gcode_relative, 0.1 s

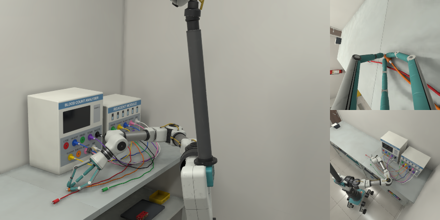R 632 -133 921, 60 51 -62, -47 -39 -79, 10, tips 0 -11 199, 10 5 199, -11 5 199. Base. Camera -2 1280 1660, 15 -96 -23, -98 -17 6

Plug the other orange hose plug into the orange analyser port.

G91 G1 X4.8 Y-1.2 Z-0.1 A0.0 B0.0 C-0.9 S10.0
M100 (middle) 1.6 1.0 0.8
